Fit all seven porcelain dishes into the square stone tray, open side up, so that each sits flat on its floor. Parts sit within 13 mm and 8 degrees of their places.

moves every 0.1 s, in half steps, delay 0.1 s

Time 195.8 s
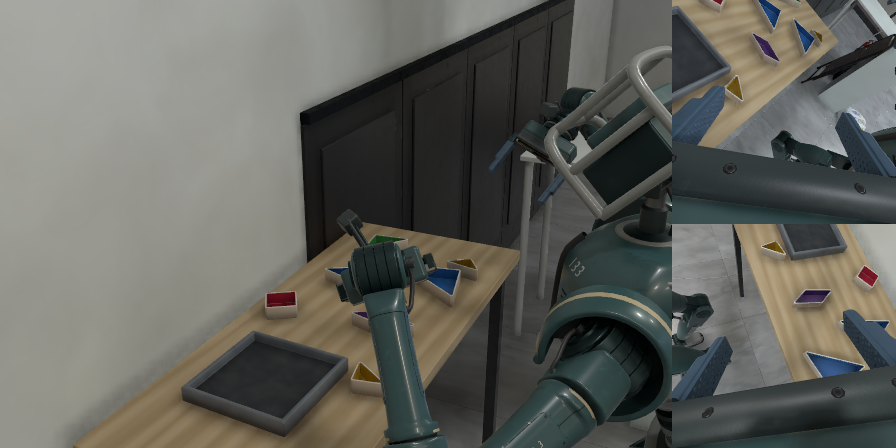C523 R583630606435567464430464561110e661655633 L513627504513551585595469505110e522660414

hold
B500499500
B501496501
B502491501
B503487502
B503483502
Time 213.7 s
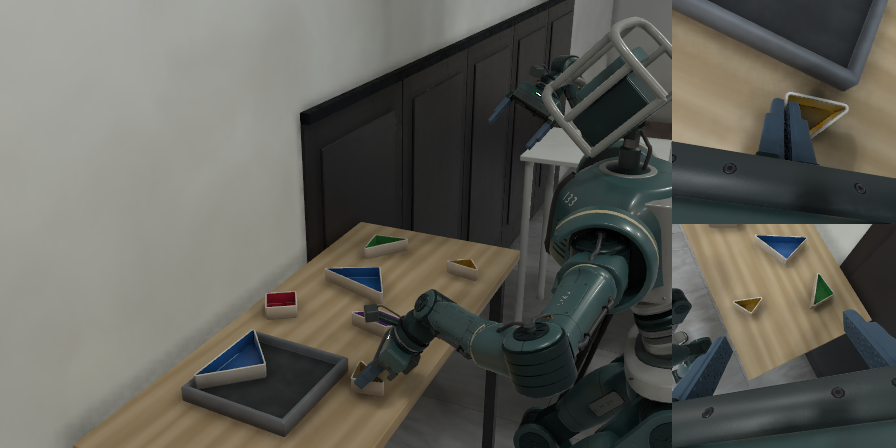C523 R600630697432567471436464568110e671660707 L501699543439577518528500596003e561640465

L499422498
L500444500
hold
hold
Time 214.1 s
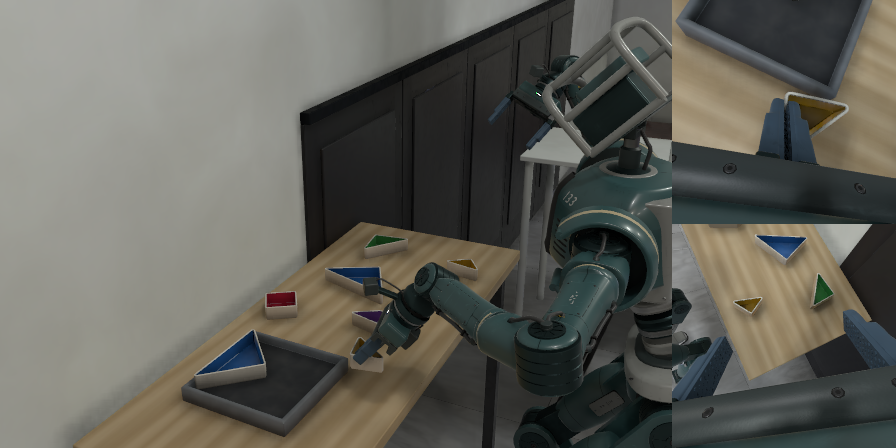C523 R600630697432567471436464568110e671660707 L501687543439577518528500596003e563638464

hold
L485494510500494500500
L466488521500488500500
Re500502500 L443484537500480500500e428486551
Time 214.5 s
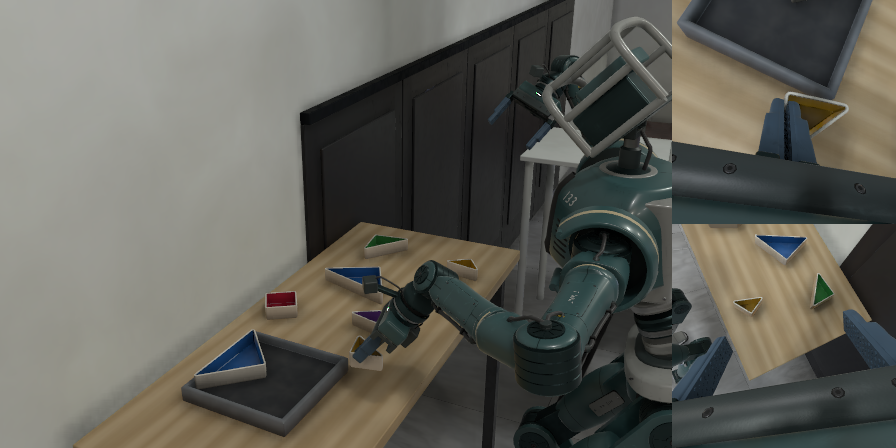C523 R600630697432567471436464568110e671660707 L499686545438577517526500597003e558638467

L428482547501474502500
L418482553501470502500
L416490555501470502500
L416496555501470502500
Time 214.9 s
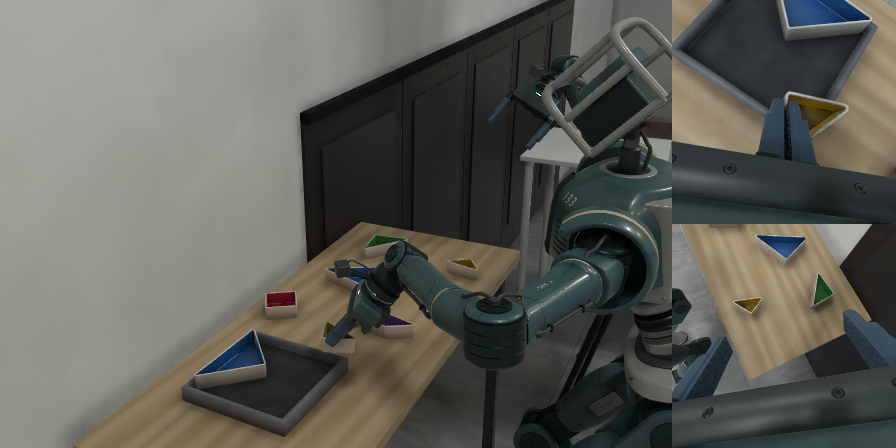C523 R600630697432567471436464568110e670660707 L483683554436577505507499600003e540635484

L418504553500470500500e436492599
L418510553500470500500e444496603
L419514552501472502500e454500604
L431518544501476502500e467508590
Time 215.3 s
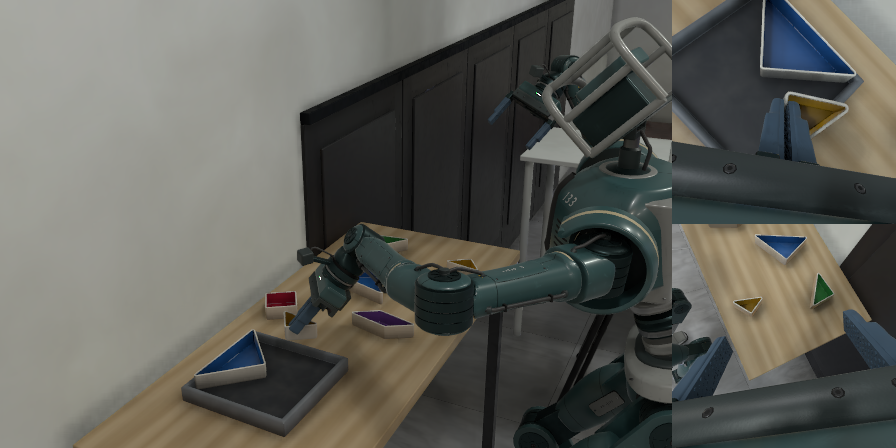C523 R600630697432567471436464568110e671660707 L466684566437577491485499599003e529634505

L448516533499482503500
L471508517500490500500
L491504504500496500500
L499500498
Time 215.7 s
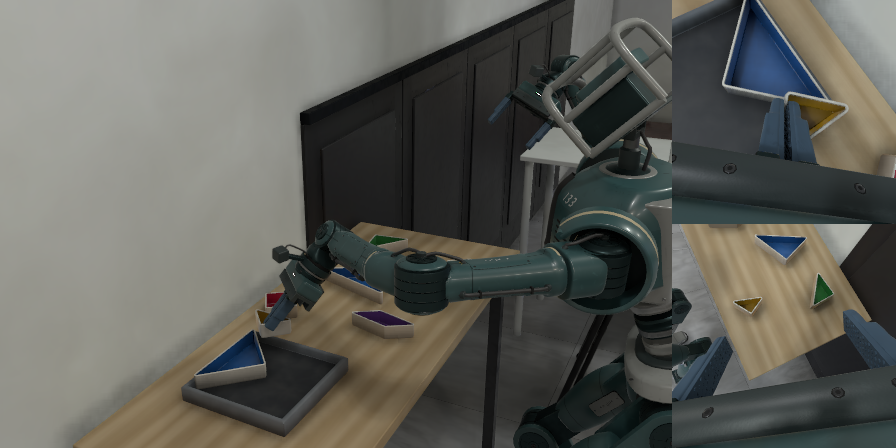C523 R600630697432567471436464568110e671660707 L457686572438577484474499596003e526636516

hold
hold
hold
L504508495
L507516493
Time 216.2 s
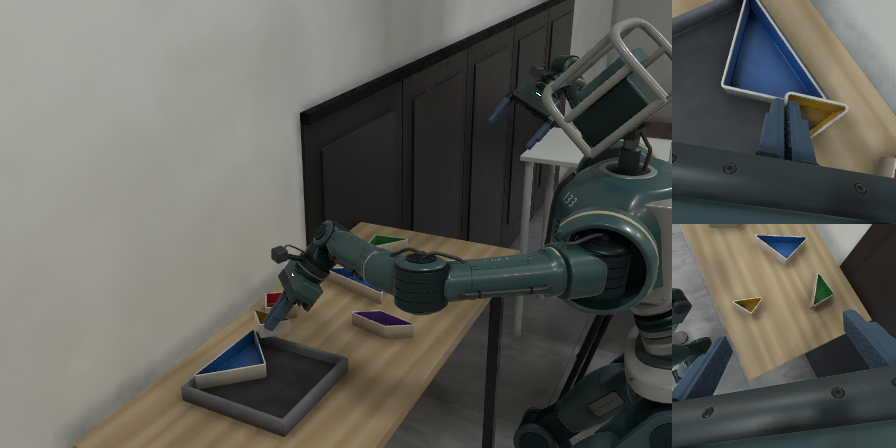C523 R600630697432567471436464568110e671660707 L457686572438577484474499596003e526636515

L505522494500502500500
L503524498
L500522500
L497518499
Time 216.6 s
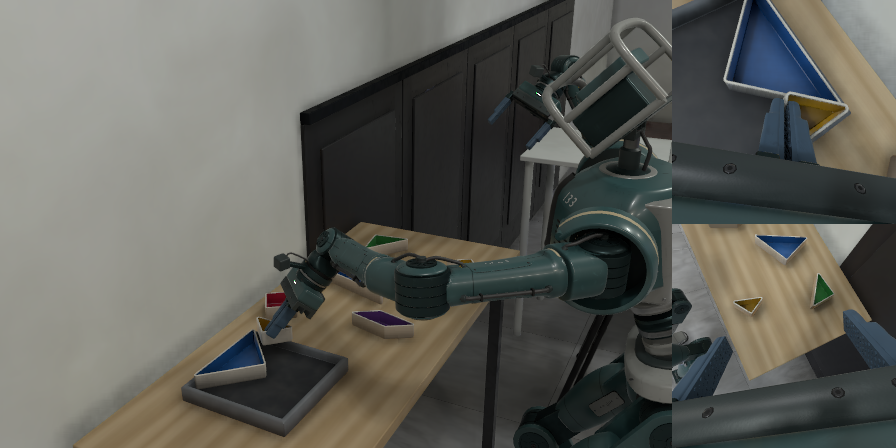C523 R600630697432567471436464568110e671660707 L458691571438577484474499597003e526638514

L498516501
L499518503
L498518504
L496516505
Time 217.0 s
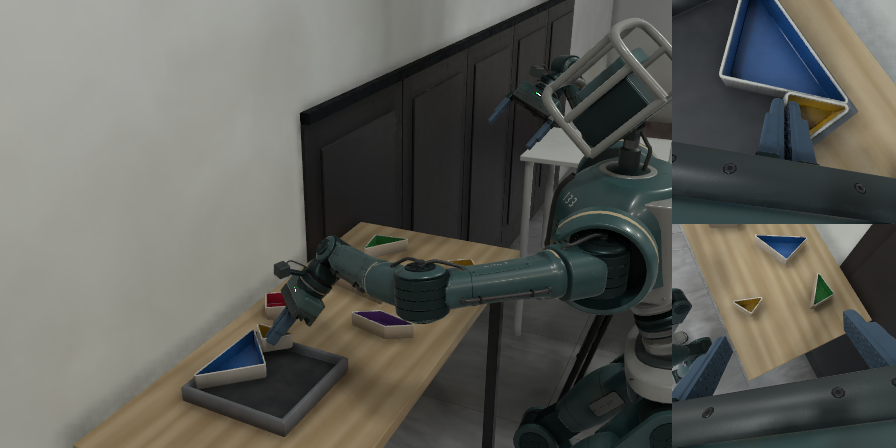C523 R600630697432567471436464568110e671660707 L457695571438577484474499597003e526640515

L496514505
L498510504
L499506503
hold
